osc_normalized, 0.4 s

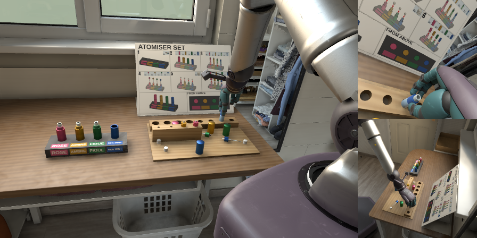R 612 -242 75, 5 -4 -100, 82 -57 6, 12, tips 15 33 124, 24 60 126, 7 60 126, -10 40 66, -22 39 59. Camera -31 339 479, 76 -45 -47, -48 -87 7

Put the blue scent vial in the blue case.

[-0.001, 0.001, 0.039, 0.000, 0.000, 0.000, 1.00, 0.012, 0.068, -0.034, -0.010, -0.019, -0.017, -0.006, -0.024, -0.023, 0.000, 0.000, -0.016, 0.006, 0.007, -0.021]
